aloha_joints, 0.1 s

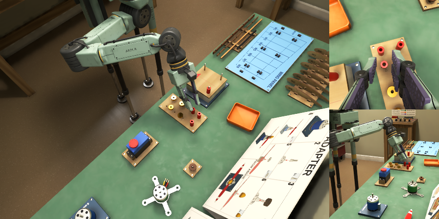R joints 71 96 -72 125 77 -83 -122, 732 -60 931, 55 -3 -83, -5 -100 0, 26. Torso joints 591. Camera 1095 -364 1648, -47 24 -85, 56 83 -8
[1.241, 1.672, -1.255, 2.182, 1.340, -1.457, -2.128, 0.22, 0.591]

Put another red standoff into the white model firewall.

[1.247, 1.642, -1.299, 2.202, 1.289, -1.437, -2.116, 0.22, 0.591]
